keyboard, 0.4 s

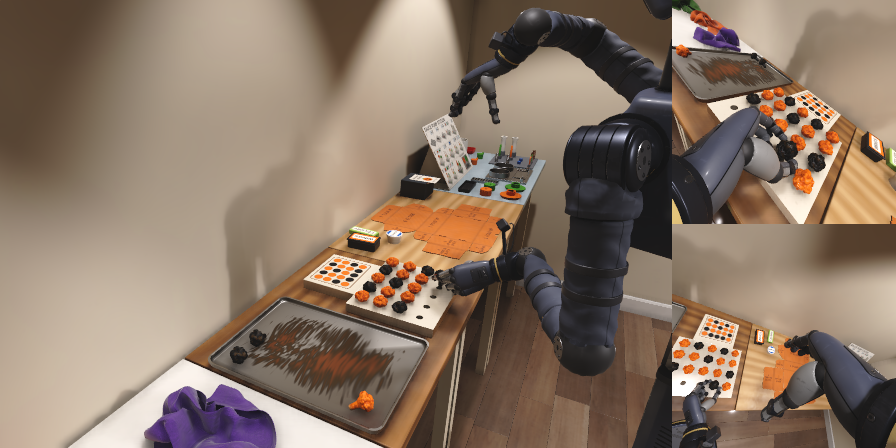R 330 197 1118, 0 100 0, -66 0 75, 96, tips 15 -12 123, 21 106 124, 4 106 125, -13 107 122, -28 104 102. L 282 605 1068, -44 53 73, 86 0 52, 20, tips 15 -22 124, 15 -69 125, 7 -45 62, -10 -43 56, -22 -42 51. Base. Camera 673, 0 40 92, 100 -1 0

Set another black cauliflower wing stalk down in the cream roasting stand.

L> a1 f16 w1 x15
